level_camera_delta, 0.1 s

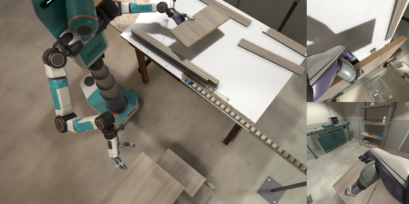R -213 1324 249, 62 76 -21, -33 0 -94, 93, tips 15 -10 122, 21 103 119, 4 105 123, -13 106 119, -28 102 98. L 160 1461 1160, 85 -29 -44, -26 -96 14, 13, tips 16 -34 122, 21 -62 123, 4 -62 124, -11 -60 120, -27 -61 107. Camera 2439, -6 92 37, 100 7 0

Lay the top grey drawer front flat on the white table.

R500500500t500500500i500500500m500500500r500499500l500500500 L515511539501496501487t506457471i498528489m501515494r500508497l500499500
